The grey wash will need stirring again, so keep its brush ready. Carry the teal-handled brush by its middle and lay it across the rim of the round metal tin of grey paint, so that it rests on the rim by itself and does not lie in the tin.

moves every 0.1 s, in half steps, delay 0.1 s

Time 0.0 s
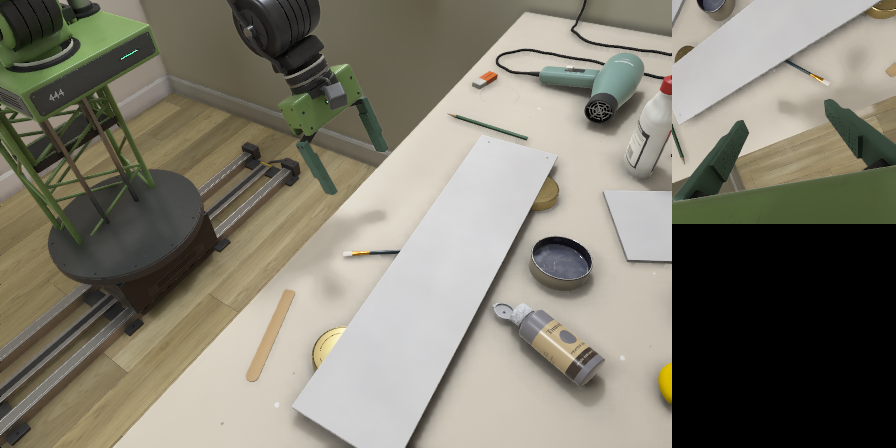C546 R495624395536590476428511431104e414475451

hold
R498502496498498501500
R497504490494494501493
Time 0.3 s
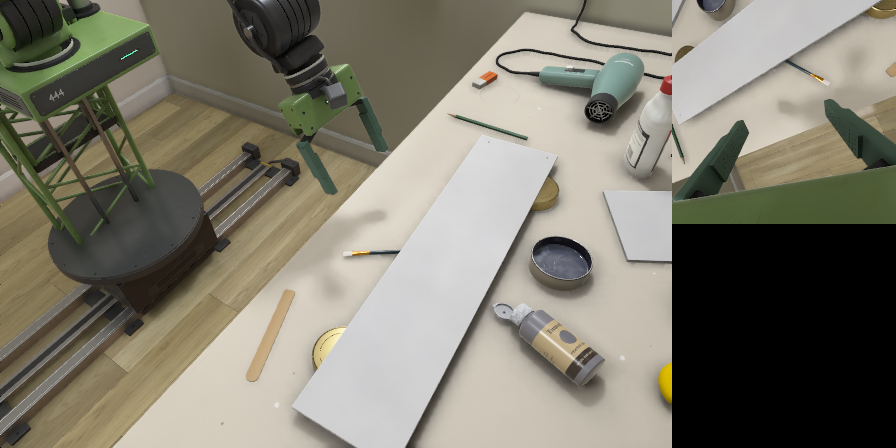C546 R495624395536590476428510431104e415475451

R498506483491492500500
R496508478488488499500
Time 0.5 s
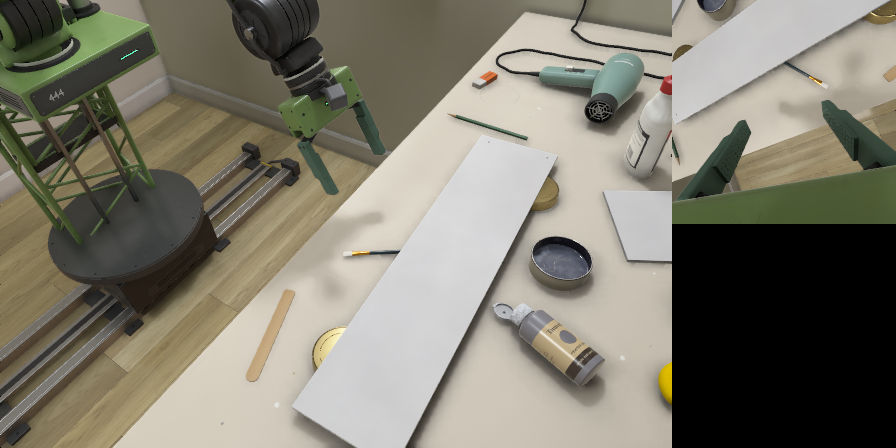C546 R495625394537589474430508429097e415476450

R495510471487486500482
R495512471487484500500
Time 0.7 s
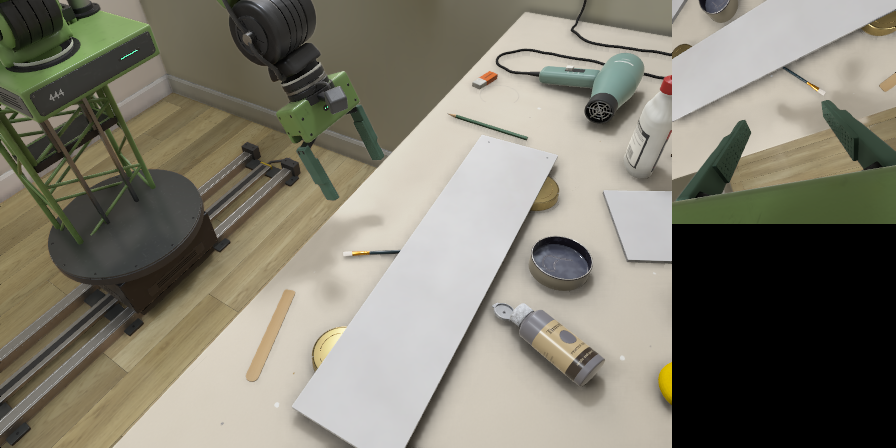C546 R494626391538588472433505426095e415476449

R497512472488484499500
R496512473490482498473
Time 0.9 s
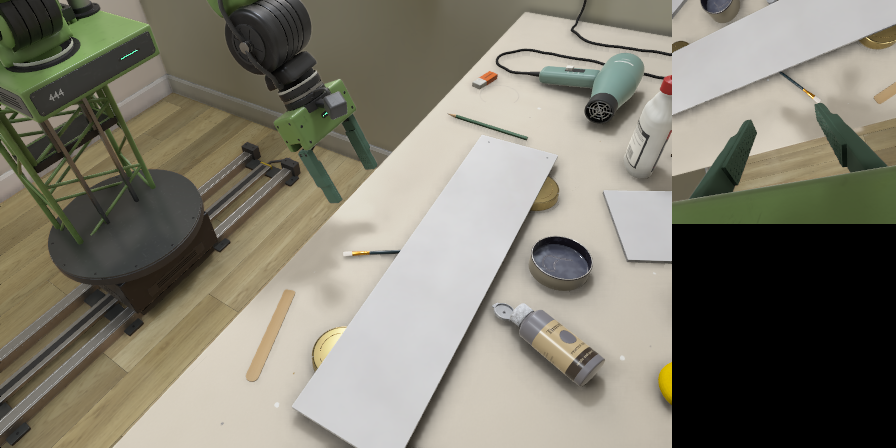C546 R494627388540587470438502422079e415478447

R496512473492482497500
R498512474496480496500
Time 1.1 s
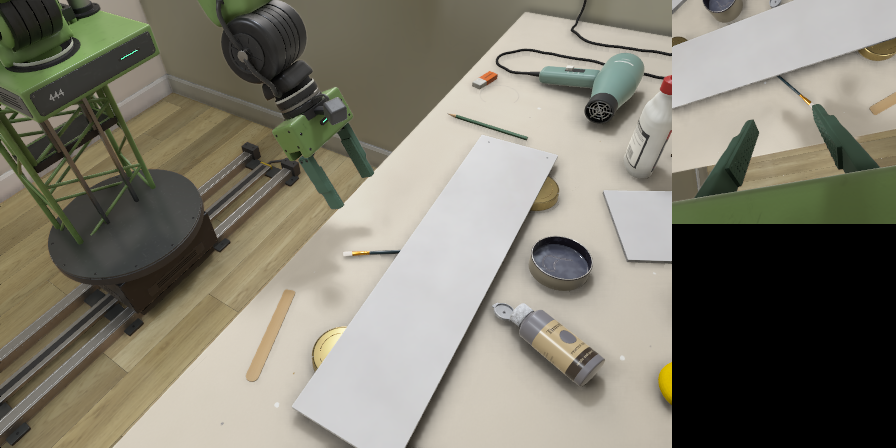C546 R494628385542585469443499418066e415479445

R500512478496480497500
R499514476496478497474
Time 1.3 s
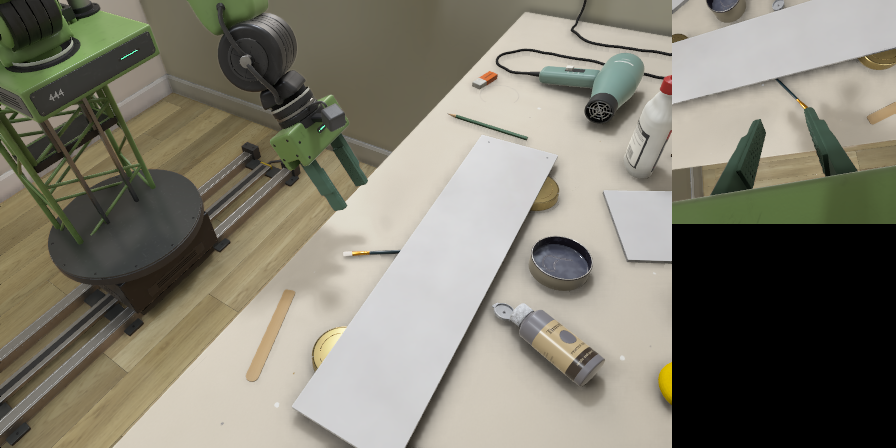C546 R493629383545584471448498415052e414480443

R498518474498476496500
R497518477499474498500
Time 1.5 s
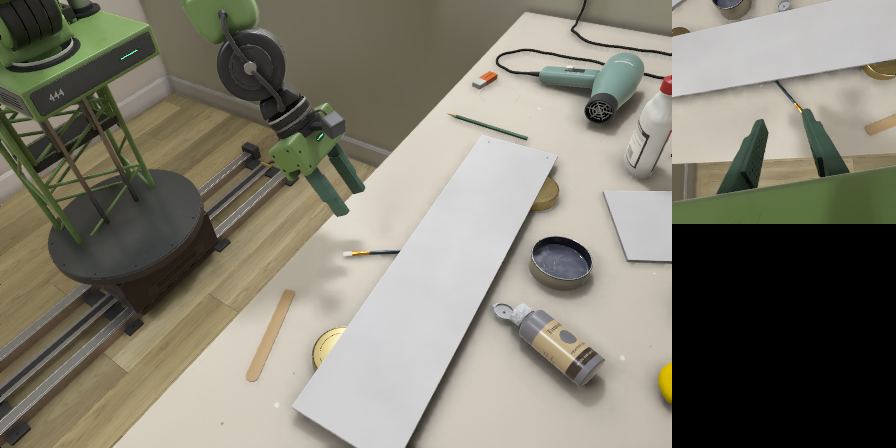C546 R493631380548584474455498411038e413482440

R499516480499474498485
R499518480502474499500
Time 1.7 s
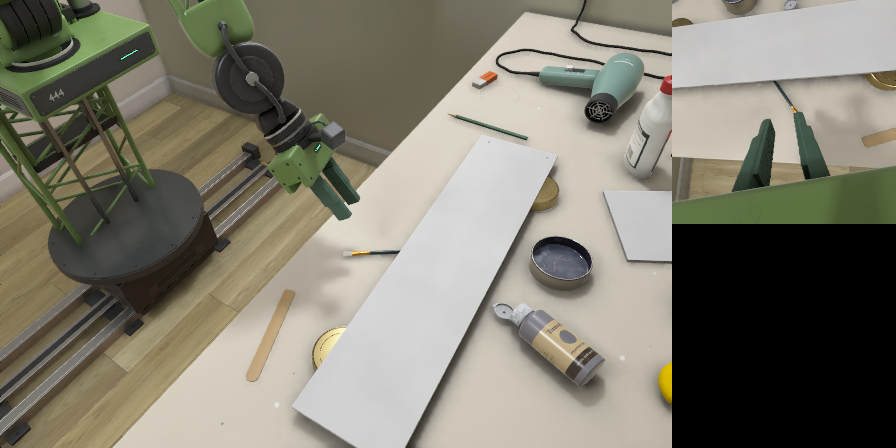C546 R493633378551583478464498407023e412484436

R501522479503474501500
R502524481502474504500
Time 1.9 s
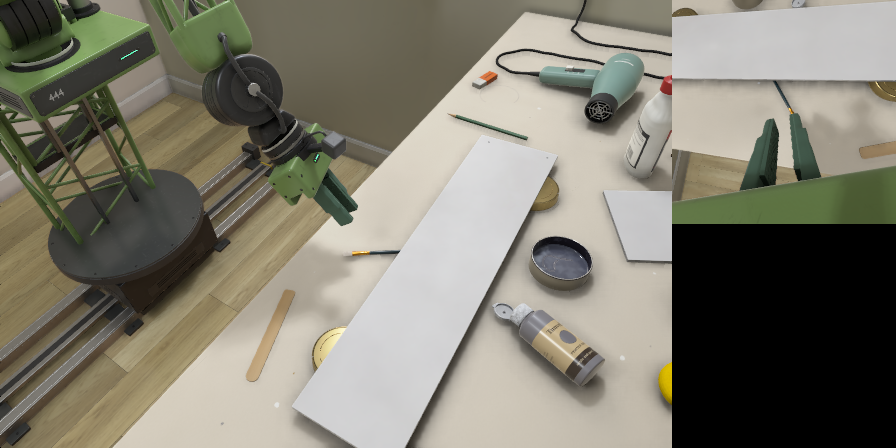C546 R493635376553583484473498404016e412486432

R502524486503474505500
R504524489503476505500
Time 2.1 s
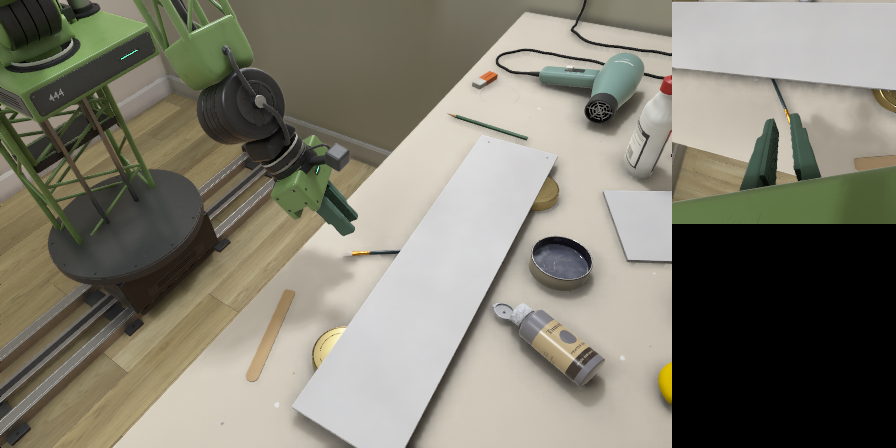C546 R493637374553584489482499402016e411489428

R504524489503480505500
R504520494501484506500
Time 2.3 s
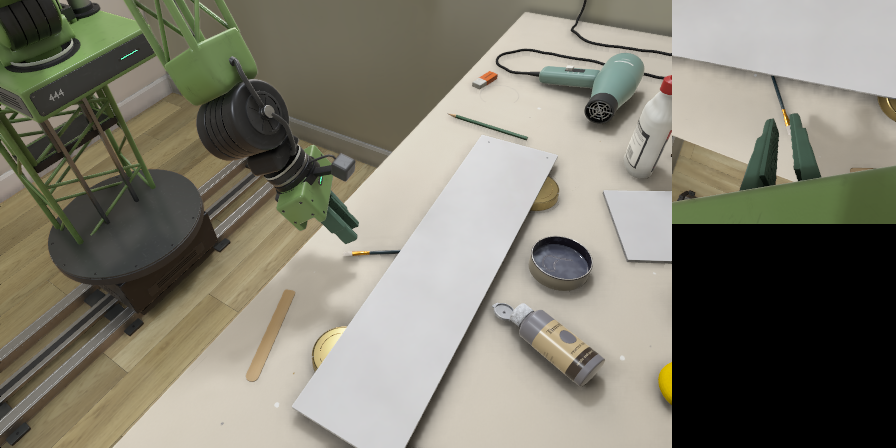C546 R494640373552585495491500400016e412492425

R505518497500490504500
R504512500501494502500
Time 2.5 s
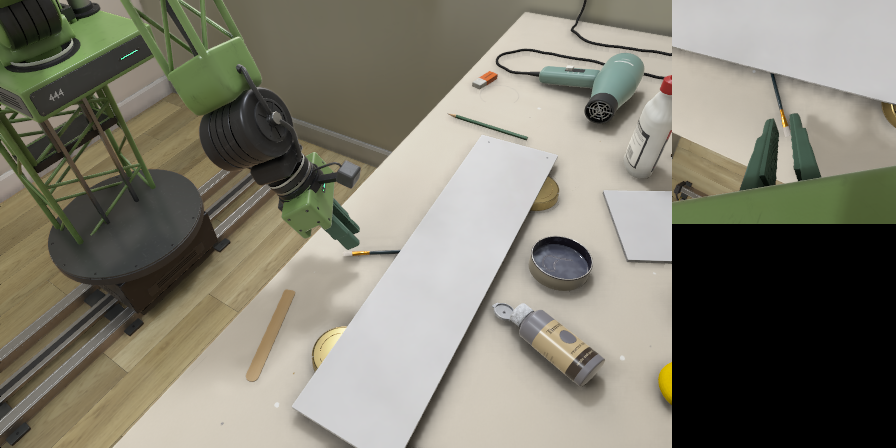C546 R494642372550587498496500400016e413495423

hold
hold
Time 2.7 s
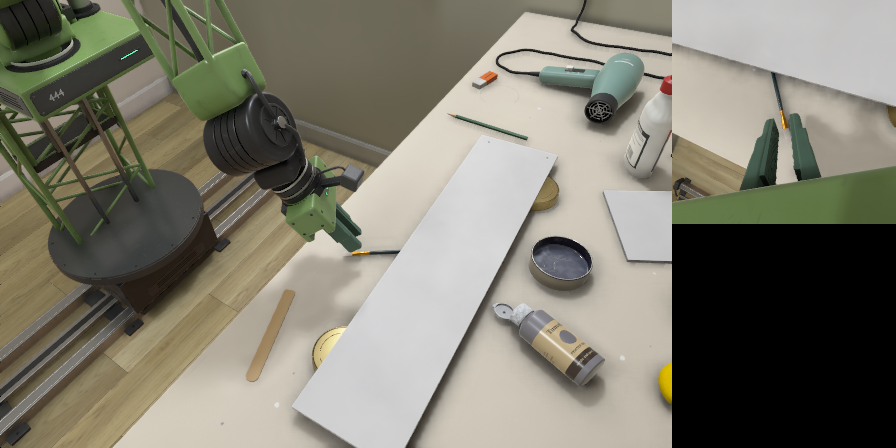C546 R495643372550587499498500400016e413496422

hold
R503502501
R507506501
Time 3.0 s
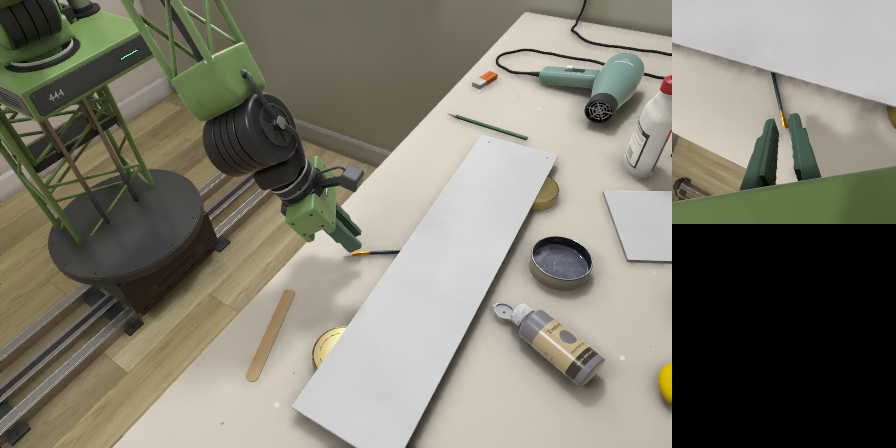C546 R494643372550587499498500400016e413496422

R511514504500498500500
R515522504
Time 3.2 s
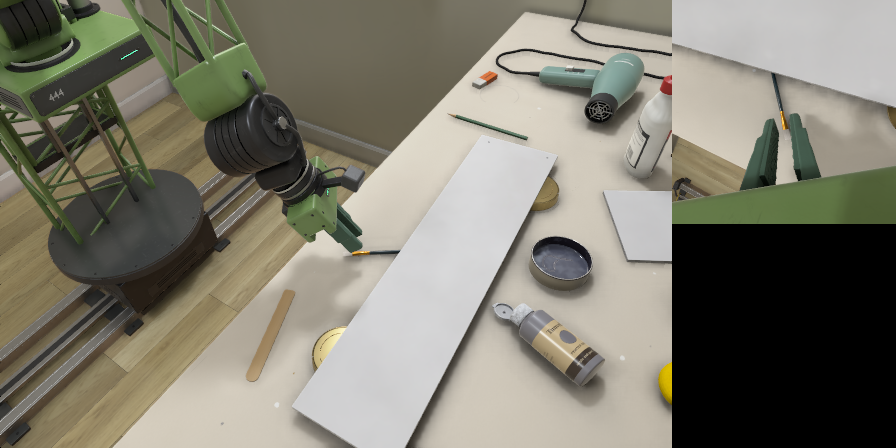C546 R495644372550587499498500400016e414497422

R517528503
R516526501
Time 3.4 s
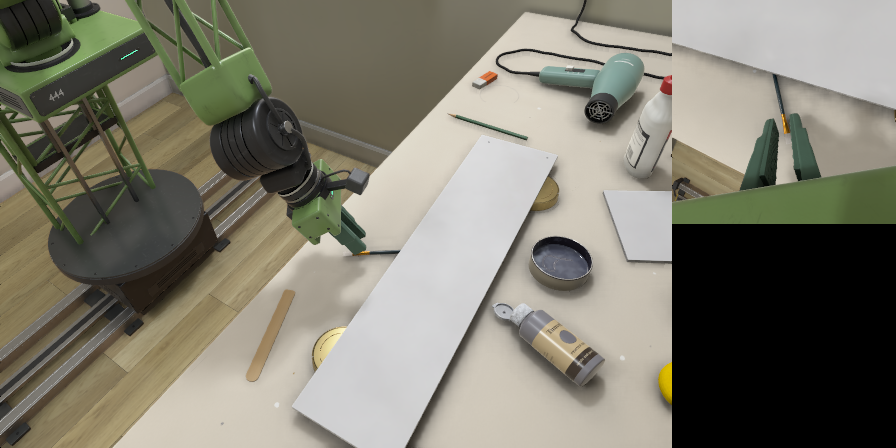C546 R497646373550587499499500400016e415499422

R513520500
R509514500
